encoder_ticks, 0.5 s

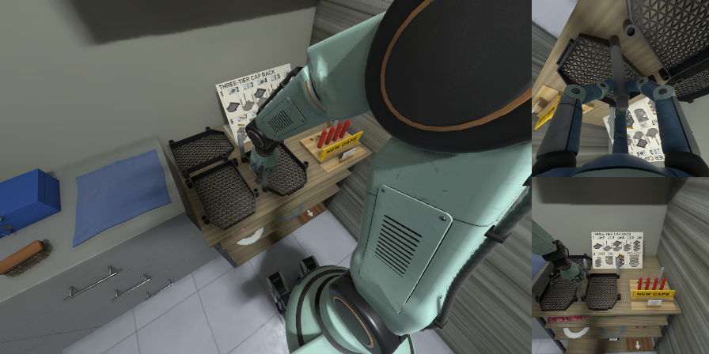R joints -8 6 124 -21 26 0, 422 28 169, 28 -10 -95, 87 44 21, 18, tips 0 -17 146, 15 9 147, -14 8 146. Torso joints 235. Base. Camera 41 182 691, 53 -22 -82, -39 -92 0
1955,2118,3461,1810,2346,2049,18,0,-17,146,15,9,147,-14,8,146,235,0,0,2048

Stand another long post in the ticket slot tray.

1954,2132,3477,1786,2318,2076,4,0,-8,142,4,1,141,-5,3,141,235,0,0,2048
